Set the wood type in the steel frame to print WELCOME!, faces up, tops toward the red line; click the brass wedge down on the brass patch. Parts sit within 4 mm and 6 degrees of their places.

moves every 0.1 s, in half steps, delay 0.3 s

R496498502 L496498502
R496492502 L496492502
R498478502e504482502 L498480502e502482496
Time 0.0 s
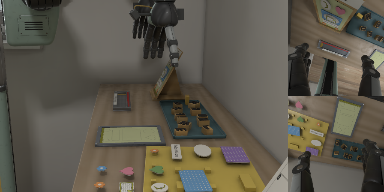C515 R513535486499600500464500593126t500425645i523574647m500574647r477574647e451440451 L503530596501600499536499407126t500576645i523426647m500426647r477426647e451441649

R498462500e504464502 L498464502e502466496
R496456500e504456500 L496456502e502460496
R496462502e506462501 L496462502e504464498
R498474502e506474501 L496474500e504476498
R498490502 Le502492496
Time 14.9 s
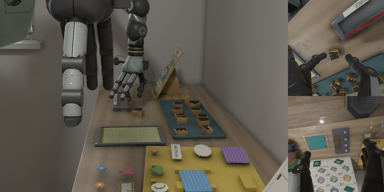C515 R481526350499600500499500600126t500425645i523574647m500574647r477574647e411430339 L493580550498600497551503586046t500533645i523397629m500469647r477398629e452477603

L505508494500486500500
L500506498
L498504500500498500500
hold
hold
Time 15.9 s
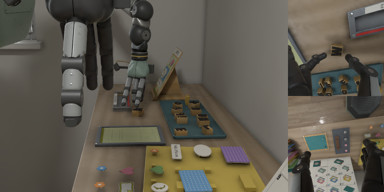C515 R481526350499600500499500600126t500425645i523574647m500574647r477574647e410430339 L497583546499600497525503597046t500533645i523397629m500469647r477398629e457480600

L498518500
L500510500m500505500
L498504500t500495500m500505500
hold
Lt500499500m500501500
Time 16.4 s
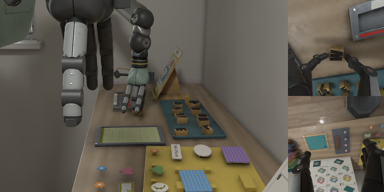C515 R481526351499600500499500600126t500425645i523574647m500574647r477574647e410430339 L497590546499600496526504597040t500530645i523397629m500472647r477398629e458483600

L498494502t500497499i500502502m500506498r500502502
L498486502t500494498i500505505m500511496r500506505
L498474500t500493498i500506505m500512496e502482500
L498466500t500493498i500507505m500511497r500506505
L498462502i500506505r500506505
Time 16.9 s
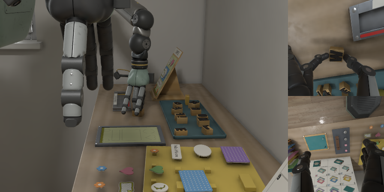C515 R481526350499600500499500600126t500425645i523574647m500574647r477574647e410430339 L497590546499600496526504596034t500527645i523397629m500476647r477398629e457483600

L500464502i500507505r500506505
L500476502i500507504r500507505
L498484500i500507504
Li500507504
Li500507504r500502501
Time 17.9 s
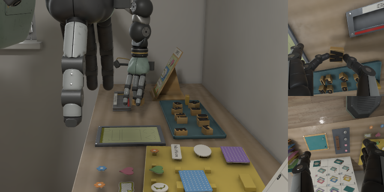C515 R481526350499600500499500600126t500425645i523574647m500574647r477574647e410431340 L497580546499600496526504596031t500526644i523417643m500477646r477413641e456478601

L489486513500468500500i500502501r500505503
L484488519500456500500r500504502
L480492524500442500500
L477494528502432500500
L475494528502428500500e468500519
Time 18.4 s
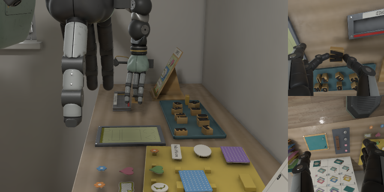C515 R481526350499600500499500600126t500425645i523574647m500574647r477574647e410431340 L496578547499600496517504599031t500526644i523421645m500477646r477419644e453478603

L475496528500424498500e462498521
L477498528500424498500
L475500528500426500500
L475500530500426500500
L475502530500428500500
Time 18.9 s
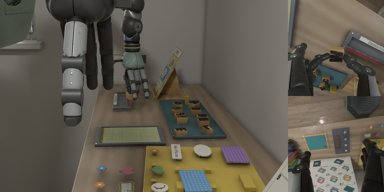C515 R481526351499600500499500600126t500425645i523574647m500574647r477574647e410430340 L490577555502600497452504587031t500526644i523422645m500477646r477422645e444478608

L477504528502430500500
L480506524502436500500
L482508521500444500500
L484512517500452500500
L487516515500462498500
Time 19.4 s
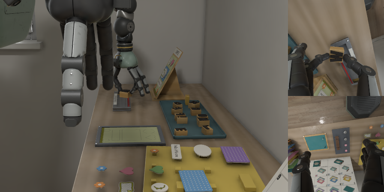C515 R480526351499600500499500600126t500425645i523574647m500574647r477574647e411430340 L484577563504600499407504537031t500526644i523422645m500477646r477422645e434480612

L489518511500472498500
L491516507500484500500
L498514502
L498510500
L498504500500500500500
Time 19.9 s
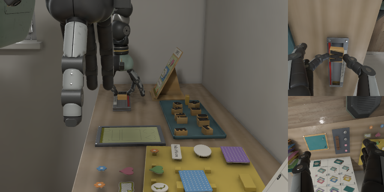C515 R481526351499600500499500600126t500425645i523574647m500574647r477574647e411430340 L481581567504600501400504496031t500526644i523422645m500477646r477422645e429482614

hold
hold
hold
hold
L500500498
hold
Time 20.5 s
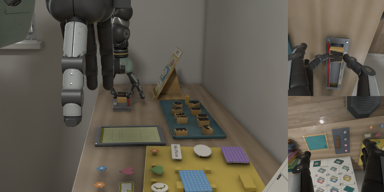C515 R480526351499600500499500600126t500425645i523574647m500574647r477574647e411430340 L481584568504600501400504494031t500526644i523422645m500477646r477422645e430482613

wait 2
L496500500
L496506500
L496510502e506498499
L498510502e508496497
L498508500
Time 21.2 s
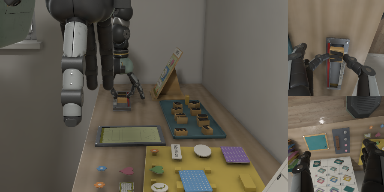C515 R481526351499600500499500600126t500425645i523574647m500574647r477574647e411430340 L481584567504600501400504494031t500526644i523422645m500477646r477422645e430483613

L498508498
L498508498
L498508498
L498508498
L498508498
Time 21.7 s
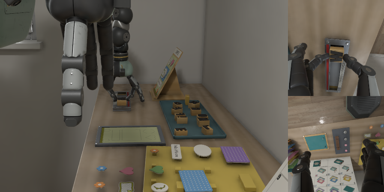C515 R481526351499600500499500600126t500425645i523574647m500574647r477574647e411430340 L481587567504600501400504494031t500526644i523422645m500477646r477422645e431482613

L498506498
hold
L498500500
hold
hold
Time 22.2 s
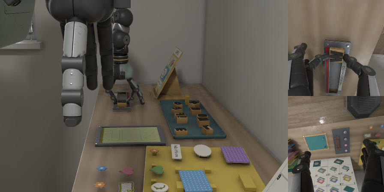C515 R481526351499600500499500600126t500425645i523574647m500574647r477574647e411430340 L481589567504600501400504494031t500526644i523422645m500477646r477422645e432483613

Lt500493498m500509498
Lt500497499m500504499
Lt500501500m500501500
Lm500499500
Lt500501500
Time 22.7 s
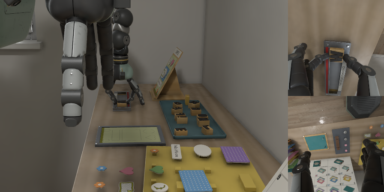C515 R481526351499600500499500600126t500425645i523574647m500574647r477574647e411430340 L481589567504600501400504494031t500526644i523422645m500477646r477422645e432483613

Lt500501500m500499500
Lt500502500m500499500
Lt500503500m500498500
Lt500502500
Li500491495m500498500r500491495
Lt500499500i500486492r500486492
L498494500t500503500i500481488m500496500r500484491
L498484500i500485490r500485490
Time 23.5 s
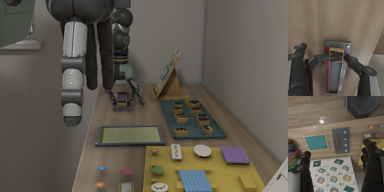C515 R481526351499600500499500600126t500425645i523574647m500574647r477574647e411430340 L481589567504600501400504494038t500529645i523422645m500474646r477422645e432483613

L500470500500502500500i500489492r500489491
L504458498500508500500i500493494r500492494
L517454493500526500500
L531462489500546500500i500497498
L546472484500564500500r500499499
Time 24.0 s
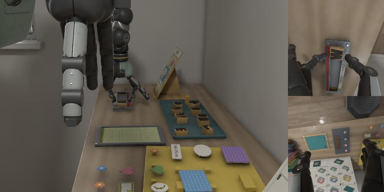C515 R481526351499600500499500600126t500425645i523574647m500574647r477574647e411430340 L481586567504600501400504494044t500532645i523402633m500470646r477403634e431482613

L550484480500574500500
L554490479500582500500e556488479
L554494481500580502500e558486475
L556496481500582500500e557490473
L552498480500580500500e553494472
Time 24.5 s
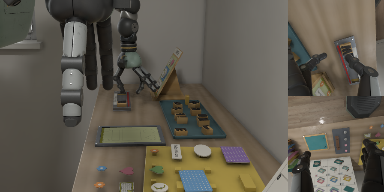C515 R481526351499600500499500600126t500425645i523574647m500574647r477574647e411430340 L490577563504600499408504540045t500532644i523397629m500469646r477398629e438480611

L554498479498580500500e553490470
L556498479498582500500e555492463
L556498479500582500500e555490463
L554500481500582500500e554488461
L554500479500582500500
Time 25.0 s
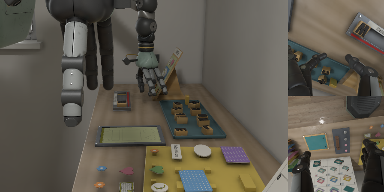C515 R481526351499600500499500600126t500425645i523574647m500574647r477574647e410430340 L505577558501600497460504592045t500533644i523397629m500469646r477398629e452477604

L554500479500582500500
L552500480500576500500
L548502484500570498500
L541504486498562498500
L533506487498552500500e531492463
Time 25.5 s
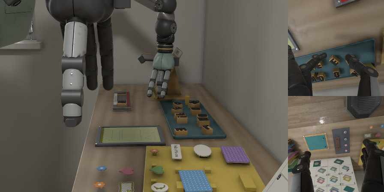C515 R481526350499600500499500600126t500425645i523574647m500574647r477574647e410430340 L521577552498600497535504594045t500533644i523397629m500469646r477398629e467475592

L525510490500540500500
L514514495500526498500
L506516499500512498500
L500510500500504500500
L498504500
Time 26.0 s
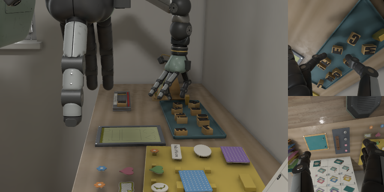C515 R481526350499600500499500600126t500425645i523574647m500574647r477574647e410430339 L532579548497600498578504562045t500533644i523397629m500469646r477398629e476473581

L498502502
hold
hold
hold
L498508500
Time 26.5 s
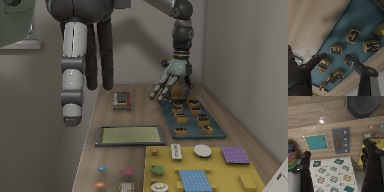C515 R481526350499600500499500600126t500425645i523574647m500574647r477574647e410430339 L533581547497600498582504558045t500533644i523397629m500469646r477398629e477474580

L498518500500502500500
L498524500
L496526500t500499500m500502500
L496524502t500496500m500505500
L498518502
L498510500t500496500m500505500
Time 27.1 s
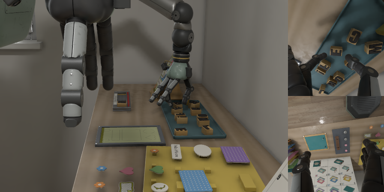C515 R481526350499600500499500600126t500425645i523574647m500574647r477574647e410430339 L533585547497600498582504557045t500533644i523397629m500469646r477398629e478476579

L498504500t500496500m500505500
Lt500496500
Lt500496500
L498492502t500499500m500503499
L498486502t500496499i500503502m500508498r500503503
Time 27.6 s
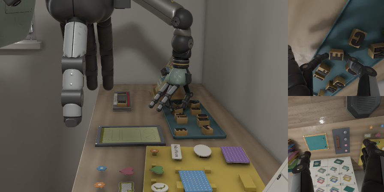C515 R481526350499600500499500600126t500425645i523574647m500574647r477574647e410430339 L532589547497600498582504557035t500528645i523397629m500475646r477398629e478479578

L498474502t500494498i500506505m500512496r500506505
L498466500i500506505r500506505
L500462500t500493498i500506505m500511497r500506505
L498466502i500506505r500506505
L498474502i500507505r500507505
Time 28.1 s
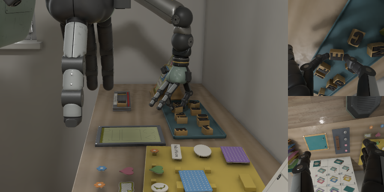C515 R481526350499600500499500600126t500425645i523574647m500574647r477574647e410430339 L532587547497600498582504557032t500527645i523400631m500477646r477400631e478478579

L498484502i500507504r500507505
Li500506504r500506504
L498496500i500507504r500506504
Li500507504r500504502
hold
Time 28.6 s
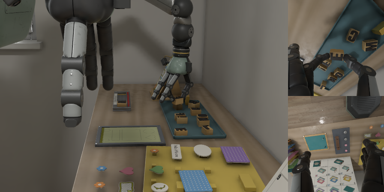C515 R481526350499600500499500600126t500425645i523574647m500574647r477574647e410430339 L532579547497600498582504557031t500527644i523410639m500478646r477409639e476474581

L496498502
L489492507500502500500i500503501r500503502
L479488512500506498500i500503501r500504502
L462488521500512500500
L443492531500516500500i500502501r500501500e464484541
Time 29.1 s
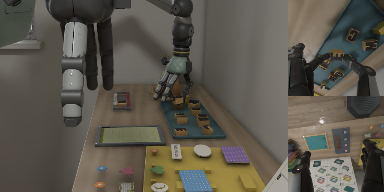C515 R481526350499600500499500600126t500425645i523574647m500574647r477574647e410430339 L532579547497600498582504557031t500527644i523418643m500478646r477415642e476474581

L426494540500522500500r500502500
L414496547500526500500
L409498550498526502500r500503501
L409498548498526502500
L407500548500526500500
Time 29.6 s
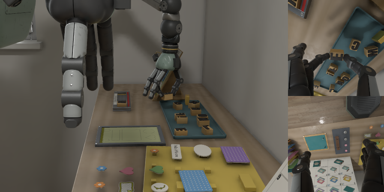C515 R481526350499600500499500600126t500425645i523574647m500574647r477574647e410430340 L521577554497600499589503546031t500527644i523422645m500478646r477419644e468470590

L410500546500526500500
L414502545500526502500
L420504541500524502500
L433512536500520500500
L445518529500516500500
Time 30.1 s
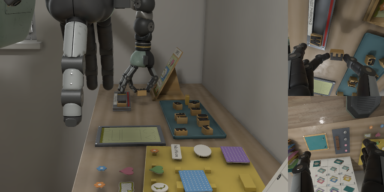C515 R481526351499600500499500600126t500425645i523574647m500574647r477574647e410430340 L497577567497600499597503523031t500527644i523422645m500478646r477422645e446472607

L464524519500510502500
L479528510
Re502500500 L492524503502502500500e500516500
L498516500
L498508500
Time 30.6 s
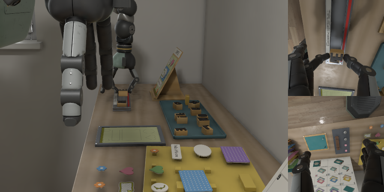C515 R480526351499600500499500600126t500425645i523574647m500574647r477574647e411430340 L480581575497600499600503506031t500527644i523422645m500478646r477422645e430477613

L498504500
hold
hold
L500498500
hold
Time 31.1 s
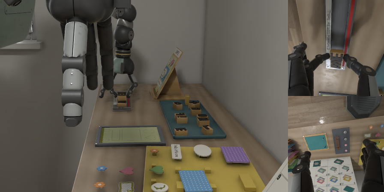C515 R481526351499600500499500600126t500425645i523574647m500574647r477574647e411430340 L480585576496600500600504506031t500527644i523422645m500478646r477422645e430479613

hold
L500502500
L500504500
L498506500
L498506498
L498508496
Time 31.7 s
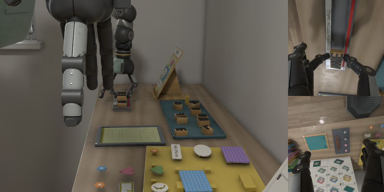C515 R481526351499600500499500600126t500425645i523574647m500574647r477574647e411430340 L480586576496600500600504506031t500527644i523422645m500478646r477422645e430479613

L499508494
L499508492
Re504500500 L499506492e504510498
L499506494
L498504496
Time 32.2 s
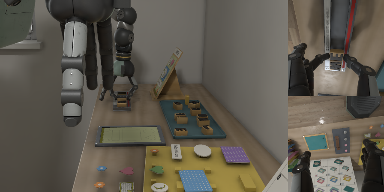C515 R481526351499600500499500600126t500425645i523574647m500574647r477574647e411430340 L480588575496600500600504506031t500527644i523422645m500478646r477422645e432480613

hold
hold
hold
Lt500497499m500505499
Lt500501500m500500501
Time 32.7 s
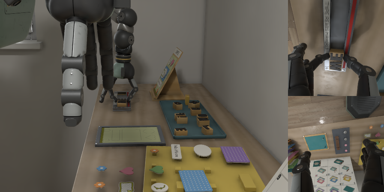C515 R481526351499600500499500600126t500425645i523574647m500574647r477574647e411430340 L480589574496600500600504506031t500527644i523422645m500478646r477422645e433481613

Lm500499500
Lt500501500
Lt500501500m500499499
Lt500502500
Lt500503500m500497500
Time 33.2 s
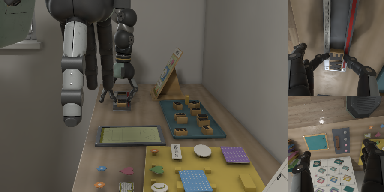C515 R481526351499600500499500600126t500425645i523574647m500574647r477574647e411430340 L480589574496600500600504506034t500528644i523422645m500476647r477422645e433481613

Lm500498500
Lt500501500i500494497m500497500r500494497
Lt500499500i500486492r500487493
L498494500t500502500i500486492m500496500r500486492
L498486500i500487491r500487492
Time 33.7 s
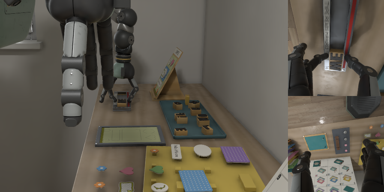C515 R481526351499600500499500600126t500425645i523574647m500574647r477574647e411430340 L480589574496600500600504506039t500530644i523422645m500474646r477422645e433481613

L500472498500498500500i500488492r500489492
L502458496500496500500i500491493r500491494
L514452483500488500500i500493495r500493495
L531456465500476500500r500495496
L549468446500464500500i500496496r500498498
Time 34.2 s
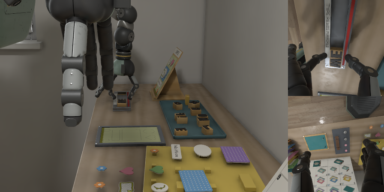C515 R481526351499600500499500600126t500425645i523574647m500574647r477574647e411430340 L480585573497600500600503507044t500532644i523402633m500470646r477404634e432480613

L564482433500454500500i500497497
L569492426500450500500r500498498
L569496424500448500500
L569498424500448498500e585494445
L569498426500448498500
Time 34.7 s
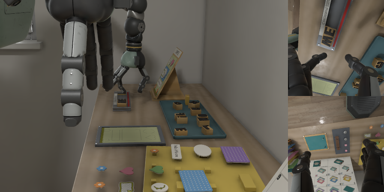C515 R481526351499600500499500600126t500425645i523574647m500574647r477574647e411430340 L492577561497600499593503536045t500532644i523400632m500469646r477400631e443477608

L569498426500448500500
L569498426500446500500
L569498426500448498500e566502431
L569500426500448498500e563492421
L569498426500448498500e559494419
